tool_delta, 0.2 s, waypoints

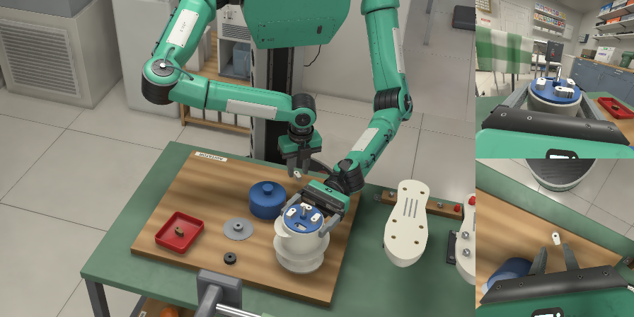R 163 1119 1278, 0 100 1, 96 -1 28, 32. L 151 1042 1006, -63 0 -78, -78 0 63, 99. Base. Camera 1184, 0 64 77, 100 1 0

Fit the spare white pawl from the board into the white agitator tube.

R508504512500500496500 L498500500500499500481 B500500500
